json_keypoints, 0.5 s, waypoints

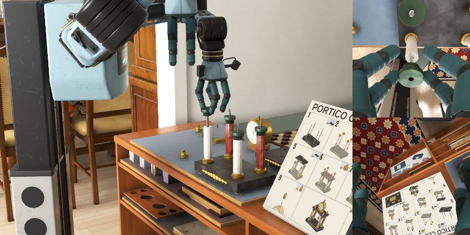R 268 -231 424, 0 0 -100, 0 100 0, 112, tips 19 -66 131, 19 66 131, -19 66 131, -19 -66 131. L 351 173 214, 0 0 -100, 50 -87 0, 26, tips 18 21 131, 19 -21 131, -19 -22 131, -19 22 132. Base. Camera 276 -1463 603, -2 97 -25, 100 1 -2
{"right": {"points": [268.7, -231.4, 543.9, 268.4, -297.3, 424.0, 268.5, -165.6, 423.9], "thumb": [18.6, -65.9, 131.1], "index": [18.6, 65.7, 131.2], "middle": [-18.6, 65.7, 131.2], "ring": [-18.6, -65.7, 131.2]}, "left": {"points": [351.2, 173.7, 333.6, 362.3, 153.4, 213.7, 339.6, 193.1, 213.6], "thumb": [18.5, 21.1, 131.0], "index": [18.6, -20.9, 131.0], "middle": [-18.6, -21.7, 131.4], "ring": [-18.6, 22.0, 131.5]}, "base": [0.0, 0.0, 0.000]}

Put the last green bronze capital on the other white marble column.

{"right": {"points": [268.5, -231.4, 544.0, 268.2, -297.2, 424.0, 268.3, -165.5, 424.0]}, "left": {"points": [351.7, 174.3, 305.2, 362.6, 154.0, 185.2, 339.9, 193.7, 185.2], "thumb": [18.5, 20.7, 130.9], "index": [18.6, -20.4, 130.9], "middle": [-18.6, -6.6, 126.4], "ring": [-18.6, 6.0, 126.5]}, "base": [-0.1, -0.1, 0.000]}
